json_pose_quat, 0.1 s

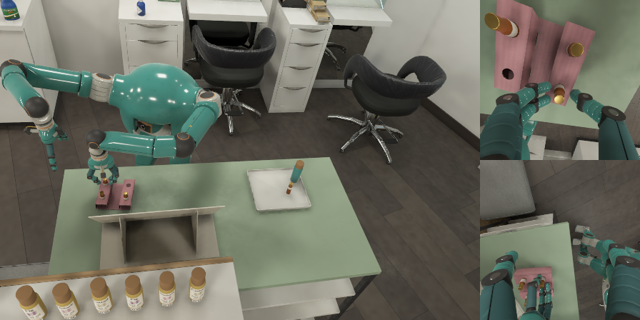R 422 -292 149, -8 6 -99, -98 -17 7, 126, tips 0 -75 145, 12 74 147, -12 74 147. L 455 -117 58, -2 0 -100, 38 -92 0, 28, tips 0 24 146, 12 -21 146, -12 -22 146. Base. Camera 1370 344 1265, -69 4 -73, -9 99 13
{"right": {"position": [0.422, -0.292, 0.149], "rotation": [0.003, 0.763, -0.644, -0.051], "gripper": 0.126, "thumb": [0.000, -0.075, 0.145], "index": [0.012, 0.074, 0.147], "middle": [-0.012, 0.074, 0.147]}, "left": {"position": [0.455, -0.117, 0.058], "rotation": [0.000, -0.981, -0.196, 0.008], "gripper": 0.028, "thumb": [0.000, 0.024, 0.146], "index": [0.012, -0.021, 0.146], "middle": [-0.012, -0.022, 0.146]}, "base": [0.000, 0.000, 0.000]}

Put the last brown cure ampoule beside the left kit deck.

{"right": {"index": [0.012, 0.073, 0.147], "middle": [-0.012, 0.073, 0.147]}, "left": {"position": [0.454, -0.111, 0.082], "gripper": 0.039, "thumb": [0.000, 0.030, 0.145], "index": [0.012, -0.028, 0.146], "middle": [-0.012, -0.029, 0.146]}}
